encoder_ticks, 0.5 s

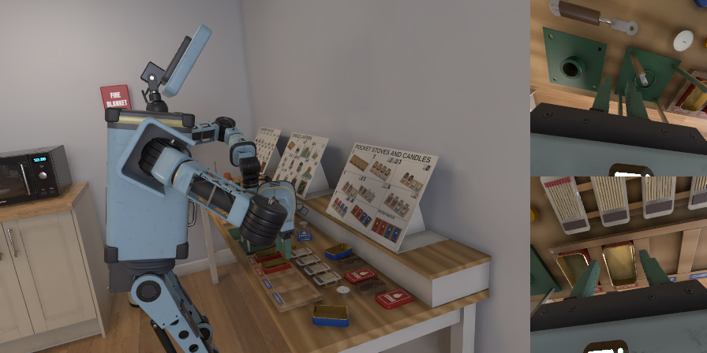R joints 63 47 -76 118 61 -89 65, 355 -203 868, 0 0 -100, 4 -100 0, 64. L joints 105 27 -118 117 81 -65 92, 349 101 908, -1 0 -100, 2 -100 0, 23. Torso joints 502. Base. Camera 2 -1222 1386, 29 93 -23, 94 -32 -10
2767,2588,1183,3394,2740,1039,2792,64,3241,2353,708,3375,2973,1306,3097,23,502,0,0,2048

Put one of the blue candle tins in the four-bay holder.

2864,2452,1196,3050,2804,1061,2505,64,3240,2353,708,3374,2973,1307,3097,23,502,0,0,2048
